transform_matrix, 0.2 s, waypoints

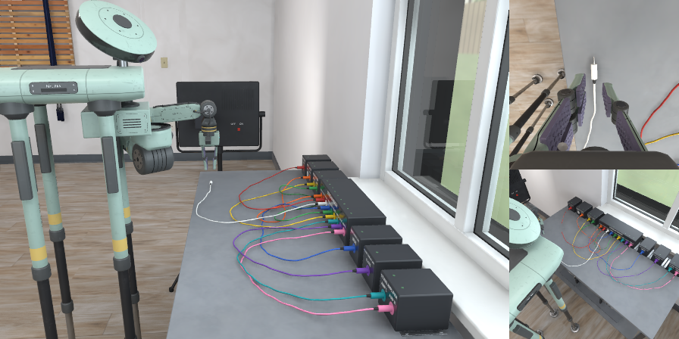R 468 333 90, 0 0 -100, 98 -21 0, 23. Base. Camera 218 -1434 597, 24 93 -29, 97 -25 0
matrix: 0.213 0.977 0.003 0.468 0.977 -0.213 0.003 0.333 0.004 0.002 -1.000 0.090; gripper: 0.023
base: 0.000 0.000 0.000

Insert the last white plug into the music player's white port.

matrix: 0.205 0.979 0.003 0.468 0.979 -0.205 0.003 0.331 0.004 0.002 -1.000 0.067
